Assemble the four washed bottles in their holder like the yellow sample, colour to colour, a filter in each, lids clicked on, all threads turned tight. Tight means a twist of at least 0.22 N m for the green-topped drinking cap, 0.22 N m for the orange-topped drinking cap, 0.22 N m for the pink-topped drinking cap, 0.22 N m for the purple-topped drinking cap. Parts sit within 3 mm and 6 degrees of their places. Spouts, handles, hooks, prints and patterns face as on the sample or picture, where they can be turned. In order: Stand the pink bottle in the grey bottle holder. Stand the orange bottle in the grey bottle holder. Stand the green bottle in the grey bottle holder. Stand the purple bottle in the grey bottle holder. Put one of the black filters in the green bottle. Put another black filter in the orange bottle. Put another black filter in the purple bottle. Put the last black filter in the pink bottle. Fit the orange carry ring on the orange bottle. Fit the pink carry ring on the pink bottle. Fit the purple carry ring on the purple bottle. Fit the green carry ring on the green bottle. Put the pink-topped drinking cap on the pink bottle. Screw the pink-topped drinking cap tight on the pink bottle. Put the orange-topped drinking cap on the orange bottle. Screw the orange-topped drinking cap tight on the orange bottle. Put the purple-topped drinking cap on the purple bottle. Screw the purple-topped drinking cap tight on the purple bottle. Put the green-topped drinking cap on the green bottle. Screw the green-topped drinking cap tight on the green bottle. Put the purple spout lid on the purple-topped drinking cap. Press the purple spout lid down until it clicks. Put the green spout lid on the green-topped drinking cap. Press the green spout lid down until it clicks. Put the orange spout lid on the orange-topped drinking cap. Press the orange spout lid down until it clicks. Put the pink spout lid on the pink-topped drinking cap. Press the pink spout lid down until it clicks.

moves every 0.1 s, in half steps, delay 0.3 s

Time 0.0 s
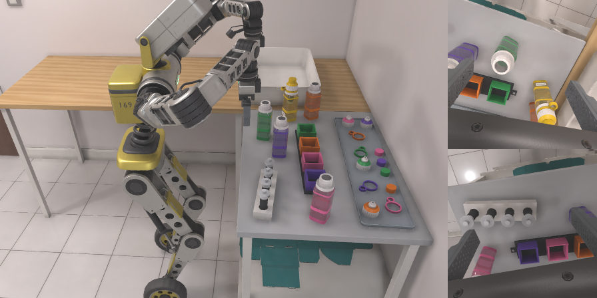C535 R514655515500600500499500600110e477613454 L523648594500600500499500600110e490608657

hold
R500494500 L500494500
R500482500e500482500 L500482500e500482500
R500466500e500464500 L500466500e500464500
R500454500e500456500 L500454500e500456500
R500450500e501456502 L500450500e499456498
R500454500e501458502 L500454500e499458498
R500460500e500460500 L500460500e500460500
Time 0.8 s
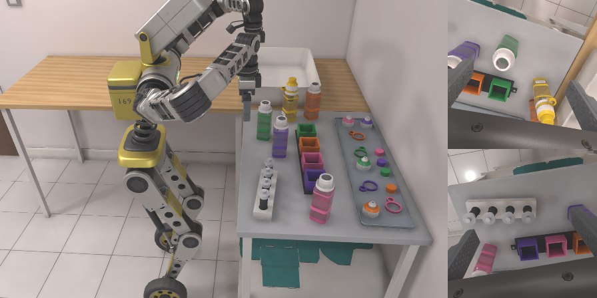C535 R514648515500600500499500600110e477606454 L523641594500600500498500600110e490601657

R500462500e500460500 L500462500e500460500
R500470500e499462498 L500470500e501462502
R500484500e501476497 L500484500e502476504
hold
hold
